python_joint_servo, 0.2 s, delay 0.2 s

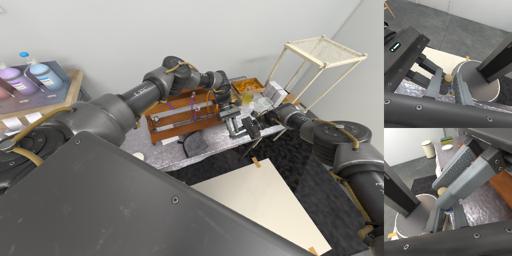R joints 76 2 -124 39 -33 77 -154, 532 -4 109, -57 67 -47, 76 65 0, 18. L joints 82 6 -116 51 -46 64 -159, 530 0 145, -53 -63 -57, -76 65 0, 24. Torso joints 712. Camera 115 32 696, 51 26 -82, 45 -89 0
right.servo_j([1.329, 0.033, -2.161, 0.678, -0.583, 1.345, -2.695])
right.gripper.move(0.018)
left.servo_j([1.432, 0.097, -2.020, 0.894, -0.808, 1.110, -2.770])
left.gripper.move(0.024)
torso.move(0.712)

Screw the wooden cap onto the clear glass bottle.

right.servo_j([1.312, 0.134, -2.004, 0.829, -0.646, 1.157, -2.677])
right.gripper.move(0.000)
left.servo_j([1.394, 0.197, -1.867, 1.030, -0.827, 0.931, -2.688])
left.gripper.move(0.030)
